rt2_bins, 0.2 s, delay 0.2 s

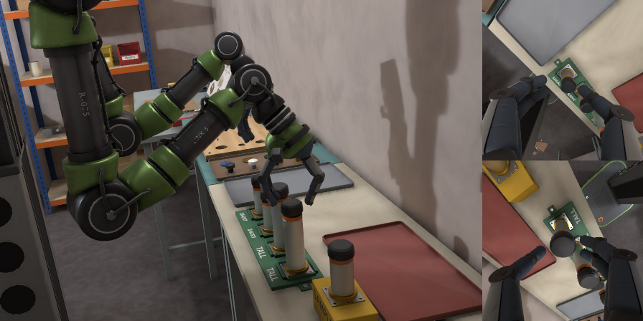R 427 -199 1015, -2 1 -100, -82 57 3, 52, tips 0 -35 145, 12 34 147, -12 34 146. L 484 133 1045, -2 2 -100, 62 -79 -3, 48, tips 0 33 146, 12 -32 146, -12 -32 146. Base. Camera 68 -1099 1439, 27 91 -33, 94 -31 -10

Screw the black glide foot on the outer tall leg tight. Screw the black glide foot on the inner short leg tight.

0 128 127 128 128 128 128 150 128 128 128 128 128 128 128 128 128 128 128 128 128 128 128 159 128 128 128 128 128 128 128 128 128 128 128 128
